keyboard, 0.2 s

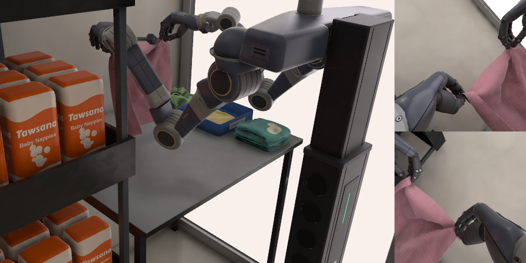R -90 389 1528, -59 77 24, -73 -64 25, 0, tips 16 44 122, 22 56 126, 5 54 124, -13 51 122, -28 53 109. L -258 389 1356, -29 77 57, 26 64 -73, 0, tips 15 -44 122, 21 -57 125, 4 -58 125, -13 -53 122, -28 -55 110. Base. Camera 1560, 2 44 90, 100 -6 0

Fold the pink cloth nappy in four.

R> d2 f1 w1 i3 q1 l2 L> d1 f1 w1 k3 e4 j5
